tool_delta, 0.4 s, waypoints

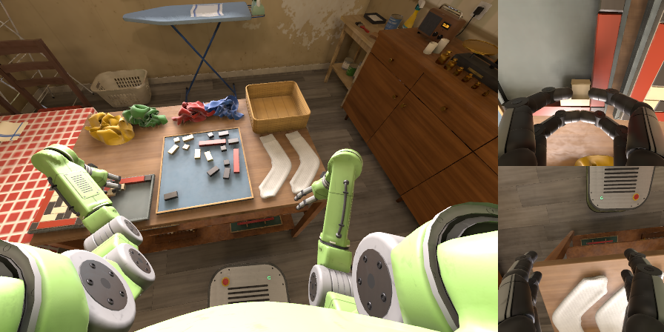R 260 671 277, 0 100 0, -100 0 -8, 126, tips 18 -74 147, 18 74 147, -18 74 147, -18 -74 147. L -566 694 345, -2 99 14, -99 0 -15, 20, tips 18 17 131, 18 -19 131, -18 -6 131, -18 5 131. Base. Camera 742, 0 84 55, 100 0 0

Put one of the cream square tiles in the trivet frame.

R500500500500500500500 L500501512500500499486t500492496i500511495m500509494r500490494 B500500500
